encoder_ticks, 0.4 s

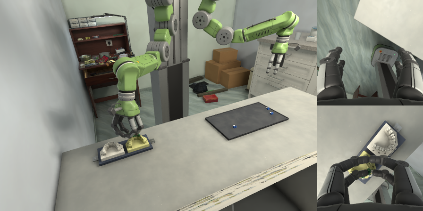R joints 56 -28 70 57 148 100 -114, 320 -564 66, 13 -24 -96, -89 -45 -1, 0, tips 18 -8 130, 18 5 130, -18 12 131, -18 -13 131. L joints 30 -27 71 66 55 -142 129, 400 380 122, 0 0 -100, 23 -97 0, 126, tips 18 74 147, 18 -74 147, -18 -74 147, -18 74 147. Torso joints 822. Base. Camera 843 -742 504, -73 47 -50, 57 81 -7
2688,1734,2841,2691,3734,3182,753,0,18,-8,130,18,5,130,-18,12,131,-18,-13,131,2387,1744,2858,2794,2679,431,3515,126,18,74,147,18,-74,147,-18,-74,147,-18,74,147,822,0,0,2048

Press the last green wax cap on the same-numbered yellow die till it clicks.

2687,1730,2841,2695,3734,3182,755,0,18,-6,129,18,3,128,-18,9,129,-18,-9,129,2387,1743,2858,2795,2680,430,3515,126,18,74,147,18,-74,147,-18,-74,147,-18,74,147,822,0,0,2048
